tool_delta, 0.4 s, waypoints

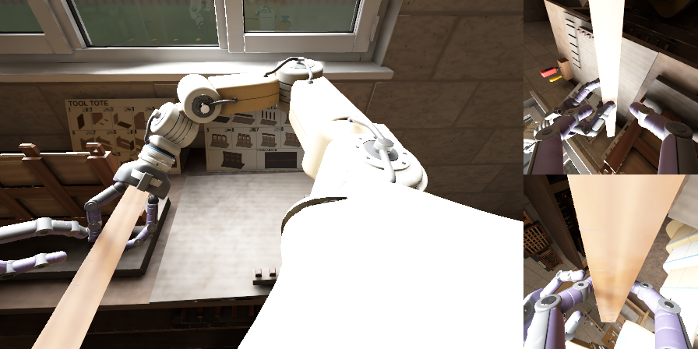R -267 346 227, -42 59 -69, 79 62 5, 35, tips 0 -26 145, 0 26 146. L -304 308 190, 48 69 54, -72 66 -20, 51, tips 0 34 146, 0 -33 147. Base. Head -66 40. Camera 599, 0 65 76, 100 0 0

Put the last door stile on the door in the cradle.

R500500499500500500486t500533484i500454475 L499497543497499505485t500492500i500508500 B500500500
